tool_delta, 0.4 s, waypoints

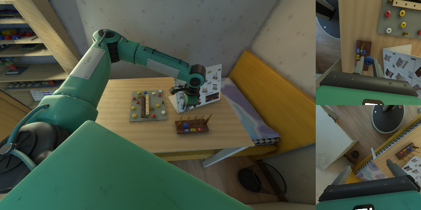R 517 195 21, 0 100 0, -89 0 45, 110. L 151 463 356, -1 100 0, -2 0 100, 27. Base. Head 27 51. Camera 658, 0 78 63, 100 0 0

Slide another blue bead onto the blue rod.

R500500500500500500500 L470476513500500492473 B500500500 E499500
